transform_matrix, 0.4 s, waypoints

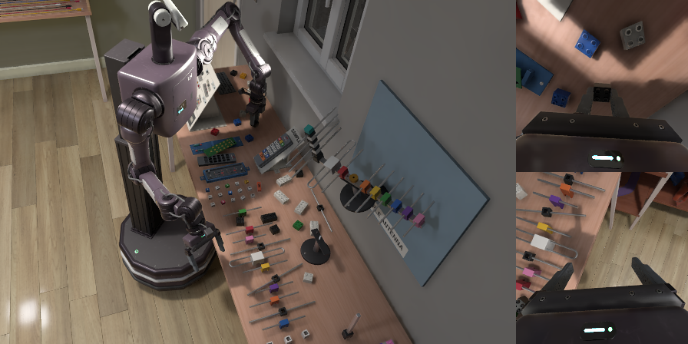R 437 -399 109, 45 -19 -88, -39 -92 0, 110. L 271 443 45, 0 0 -100, 21 98 0, 30. Base. Camera 797 -1141 1448, -20 66 -73, 92 37 9
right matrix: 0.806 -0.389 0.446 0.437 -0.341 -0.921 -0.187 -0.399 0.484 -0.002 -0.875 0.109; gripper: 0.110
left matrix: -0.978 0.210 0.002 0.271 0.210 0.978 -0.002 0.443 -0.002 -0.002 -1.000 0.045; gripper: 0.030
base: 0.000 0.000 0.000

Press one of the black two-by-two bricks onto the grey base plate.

right matrix: 0.806 -0.389 0.446 0.436 -0.342 -0.921 -0.185 -0.399 0.483 -0.004 -0.876 0.109
left matrix: -0.957 0.290 -0.001 0.222 0.290 0.957 0.000 0.484 0.001 0.000 -1.000 0.086; gripper: 0.020
